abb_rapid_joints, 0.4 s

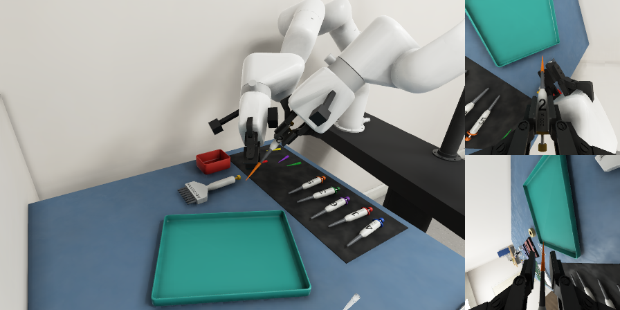R joints 5 46 34 83 43 16 18, 717 86 137, 36 75 -56, -39 -42 -82, 22. L joints -2 10 24 120 -17 12 92, 642 98 188, 60 -22 -77, 63 -47 62, 15. Camera 970 611 464, -32 -81 -49, -93 36 1
T_ROB_R: MoveAbsJ [4.8,46.1,34.4,82.6,43.4,16.5,18.0], vmax, fine, tool0;
T_ROB_R: g_MoveTo 22.0;
T_ROB_L: MoveAbsJ [-2.2,9.7,23.5,119.9,-17.5,11.9,92.3], vmax, fine, tool0;
T_ROB_L: g_MoveTo 14.7;

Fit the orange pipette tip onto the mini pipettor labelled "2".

T_ROB_R: MoveAbsJ [1.6,43.2,34.5,85.8,43.5,17.5,15.9], vmax, fine, tool0;
T_ROB_L: MoveAbsJ [-2.0,10.1,22.8,120.2,-19.2,10.9,92.0], vmax, fine, tool0;
T_ROB_L: g_MoveTo 0.0;
